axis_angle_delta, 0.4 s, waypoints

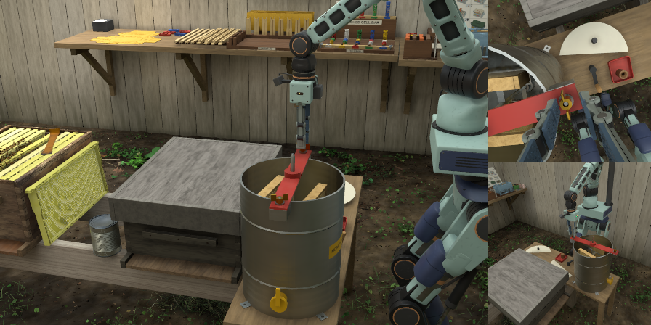R 465 93 406, -1 0 -100, -5 -100 0, 34. Base. Camera 231 1605 1000, 24 -88 -40, -97 -26 -2

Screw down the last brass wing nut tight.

position: 0.0 0.2 -0.1; rotation: -0.01 0.01 1.00 10.3; gripper: 5.2
base: 0.0 0.0 0.0
